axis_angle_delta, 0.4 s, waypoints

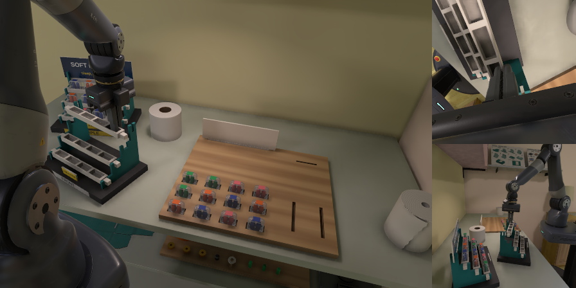R 413 178 895, 0 4 -100, 100 -3 0, 2. Base. Camera -40 -365 1320, 72 39 -58, 50 -86 5

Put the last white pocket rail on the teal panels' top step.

position: 0.0 0.0 -0.9; rotation: 0.97 -0.16 0.17 0.3; gripper: 0.5
base: 0.0 0.0 0.0
